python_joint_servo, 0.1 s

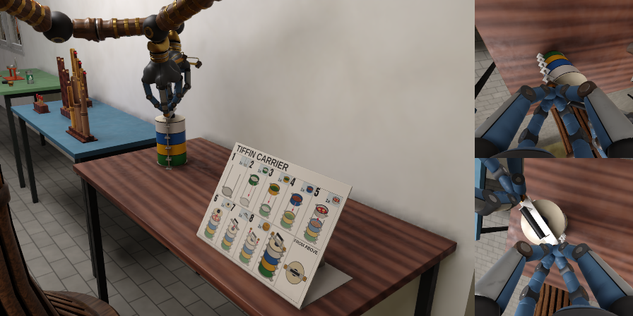R joints 33 93 -118 120 60 -55 -125, 597 -35 234, 25 18 -95, -68 -67 -30, 7, tips 0 -14 179, 10 -1 178, 0 13 180, -9 0 177. L joints 24 63 -77 75 78 -96 163, 712 46 232, -25 -17 -95, 43 -90 5, 10, tips 0 16 178, 8 1 177, 0 -13 178, -10 1 178. Torso joints 402. Base. Camera -442 -1136 581, 75 57 -34, 60 -80 0
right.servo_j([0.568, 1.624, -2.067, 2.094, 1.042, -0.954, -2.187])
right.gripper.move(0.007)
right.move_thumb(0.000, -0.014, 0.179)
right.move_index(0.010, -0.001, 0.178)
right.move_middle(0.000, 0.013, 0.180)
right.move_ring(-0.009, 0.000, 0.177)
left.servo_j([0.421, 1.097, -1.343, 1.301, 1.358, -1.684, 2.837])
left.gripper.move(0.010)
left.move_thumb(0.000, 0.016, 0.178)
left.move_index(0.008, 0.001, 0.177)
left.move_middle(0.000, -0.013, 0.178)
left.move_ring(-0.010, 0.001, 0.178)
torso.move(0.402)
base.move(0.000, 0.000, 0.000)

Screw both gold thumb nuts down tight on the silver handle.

right.servo_j([0.566, 1.612, -2.075, 2.085, 1.030, -0.952, -2.186])
right.gripper.move(0.000)
right.move_thumb(0.000, -0.010, 0.177)
right.move_index(0.006, 0.000, 0.176)
right.move_middle(0.001, 0.006, 0.176)
right.move_ring(-0.007, 0.001, 0.176)
left.servo_j([0.418, 1.092, -1.345, 1.291, 1.352, -1.677, 2.829])
left.gripper.move(0.000)
left.move_thumb(0.000, 0.015, 0.177)
left.move_index(0.006, 0.001, 0.176)
left.move_middle(0.000, -0.009, 0.176)
left.move_ring(-0.008, 0.000, 0.176)
